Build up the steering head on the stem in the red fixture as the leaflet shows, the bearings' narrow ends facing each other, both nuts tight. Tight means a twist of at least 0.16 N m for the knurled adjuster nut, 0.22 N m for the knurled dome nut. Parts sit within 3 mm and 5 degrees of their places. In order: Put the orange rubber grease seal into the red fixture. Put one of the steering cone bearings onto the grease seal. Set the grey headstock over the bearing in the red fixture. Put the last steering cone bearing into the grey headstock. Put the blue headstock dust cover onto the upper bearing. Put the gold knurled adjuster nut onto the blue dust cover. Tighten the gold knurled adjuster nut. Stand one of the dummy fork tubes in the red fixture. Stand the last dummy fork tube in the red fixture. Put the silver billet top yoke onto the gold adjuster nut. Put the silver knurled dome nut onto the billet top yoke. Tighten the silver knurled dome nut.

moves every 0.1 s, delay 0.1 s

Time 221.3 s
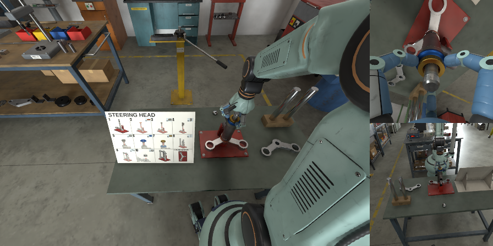C554 R555622343500600500481500598047t500469632i527516632m473516633e547510272

R500500500500446500500
R500500500500448500500i496498500m504498500
R500500500500467500500t500501500i499499500m501500500
R500500500500488500500t500504499i496497498m505497498
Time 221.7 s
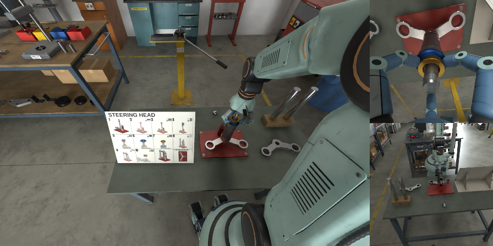C554 R555622343500600500416500554041t500471632i524515633m475514633e547510272

Rt500508497i491494495m510494495
Rt500511495i487492492m514492492
R500500500500503500500
R500500500500520500500
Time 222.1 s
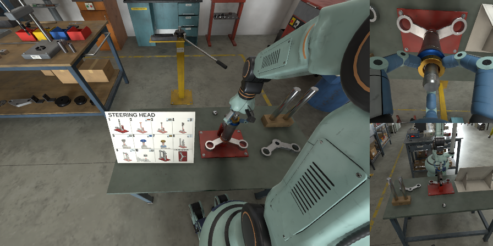C554 R555622343501600500411500545038t500473632i523514632m477513632e547510272

R500500500500539500500m512493493
R500500500500548500500t500509496
R500500500500549500500
R500500500500549500500
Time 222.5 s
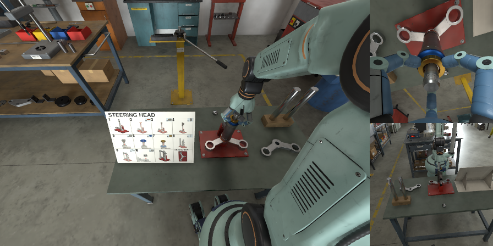C554 R556622343501600500449500586038t500473632i524513632m477514632e547510272

R500500500500549500500
R500500500501549500500
R500500500501549500500
R500500500500549500500
